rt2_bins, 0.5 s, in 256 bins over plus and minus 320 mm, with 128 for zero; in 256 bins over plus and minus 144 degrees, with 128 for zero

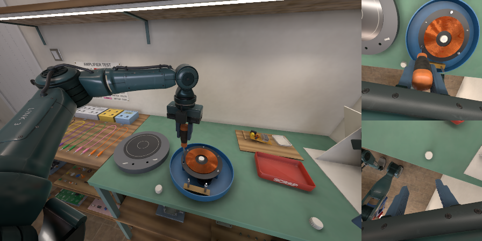R 367 -310 175, 0 -1 -100, 64 -77 0, 56. L 451 146 210, 0 1 -100, 2 -100 -1, 29. Base. Camera 113 32 486, 80 30 -51, 35 -94 0

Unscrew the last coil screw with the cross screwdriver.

0 128 128 128 128 128 128 125 129 127 128 128 128 183 255 128 128 128
